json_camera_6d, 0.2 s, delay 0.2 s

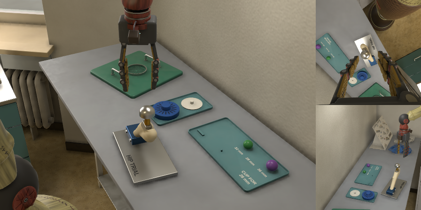R -49 -63 1061, 0 83 56, -100 -1 2, 60. Base. Camera 1759, 0 -83 -56
{"arm": {"position": [-0.049, -0.063, 1.061], "rotation": [-0.024, 0.562, -0.827, -1.000, -0.012, 0.021], "gripper": 0.060}, "base": [0.000, 0.000, 0.000]}

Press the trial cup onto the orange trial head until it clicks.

{"arm": {"position": [-0.050, -0.063, 1.058], "rotation": [-0.025, 0.562, -0.827, -1.000, -0.012, 0.021], "gripper": 0.060}, "base": [0.000, 0.000, 0.000]}
